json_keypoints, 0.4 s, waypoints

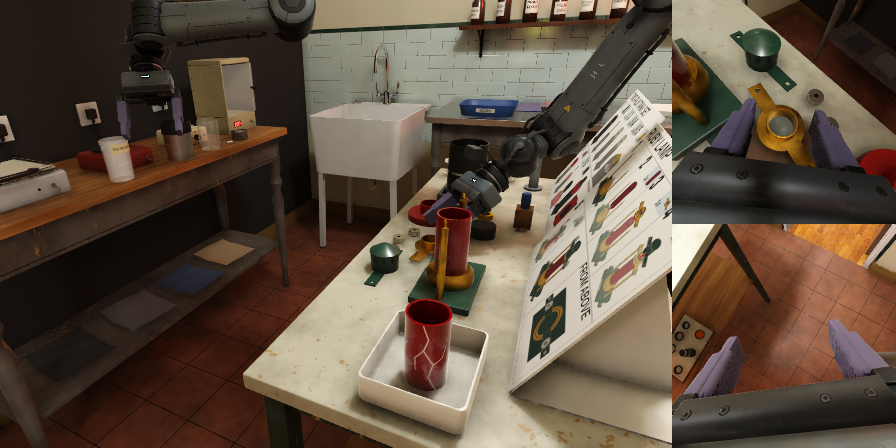R 455 -475 251, 44 36 -82, 64 -77 0, 94. L 268 84 57, 52 -61 -60, -77 -64 0, 60. Base. Camera 1062 279 415, -80 -44 -40, -46 89 -4
{"right": {"points": [402.4, -518.4, 349.3, 418.6, -430.8, 250.7, 491.5, -518.4, 250.7]}, "left": {"points": [205.7, 158.2, 128.8, 236.7, 58.6, 57.0, 298.4, 110.3, 57.1]}, "base": [0.0, 0.0, 0.000]}

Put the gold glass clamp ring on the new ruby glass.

{"right": {"points": [402.3, -518.3, 349.1, 418.4, -430.7, 250.5, 491.3, -518.3, 250.5]}, "left": {"points": [213.6, 148.7, 100.8, 244.6, 49.4, 28.7, 306.2, 101.1, 28.8]}, "base": [0.1, 0.1, 0.000]}
